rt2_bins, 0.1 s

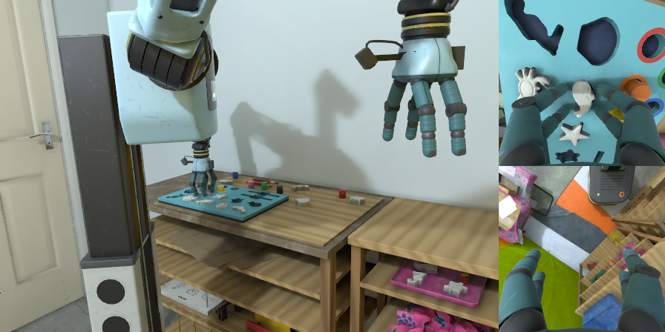R 412 -292 361, 0 0 -100, 0 100 0, 112, tips 19 -66 131, 19 66 131, -19 66 131, -19 -66 131. L 22 606 41, 0 0 -100, 47 88 0, 40, tips 18 29 131, 19 -28 131, -19 -26 131, -19 27 131. Base. Camera 153 -816 452, 3 97 -22, 100 -4 -4

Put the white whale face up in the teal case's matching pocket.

0 128 128 128 128 128 128 0 128 128 128 128 128 128 128 128 128 128 128 128 130 127 135 128 128 126 155 128 128 128 128 128 128 128 128 128 128 128 128 128 128 128
